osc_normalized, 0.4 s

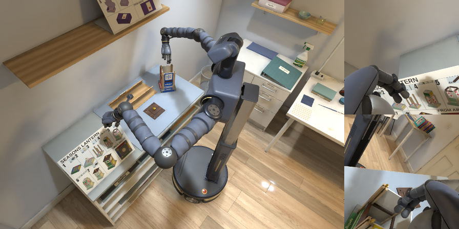R 502 -450 260, -5 10 -99, -44 89 11, 25, tips 15 27 124, 23 67 126, 7 66 125, -10 41 63, -22 40 57. L 560 349 404, 0 0 -100, -100 -5 0, 25, tips 15 -27 125, 24 -66 126, 6 -67 125, -10 -40 66, -22 -39 60. Base. Camera 76 918 1415, 16 -59 -79, -95 -31 4

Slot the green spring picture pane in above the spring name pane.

[-0.001, 0.000, 0.052, 0.000, 0.000, 0.000, 0.48, 0.000, 0.000, 0.000, 0.000, 0.000, 0.000, 0.000, 0.000, 0.000, 0.000, -0.008, 0.011, 0.000, -0.001, 0.007, 0.000, 0.000, 0.000, 0.000, 0.000, 0.000, 0.49, 0.000, 0.000, 0.000, 0.000, 0.000, 0.000, 0.000, 0.000, 0.000, 0.000, 0.000, 0.000, 0.000, 0.000, 0.000, 0.000, 0.000, 0.000]
